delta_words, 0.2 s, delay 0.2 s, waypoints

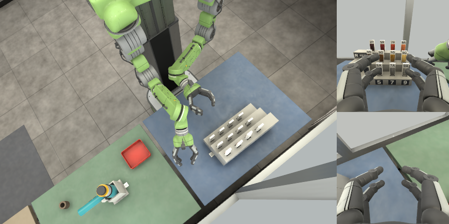R -61 1147 173, 7 67 -74, -99 -2 -11, 40, tips 19 -28 146, 18 28 146, -18 28 146, -18 -28 146. L 49 1089 421, 59 0 -81, -81 0 -59, 58, tips 19 37 146, 18 -38 146, -18 -37 146, -18 38 146. Base. Camera 1257, -12 93 35, 99 13 0

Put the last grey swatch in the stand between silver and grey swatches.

done
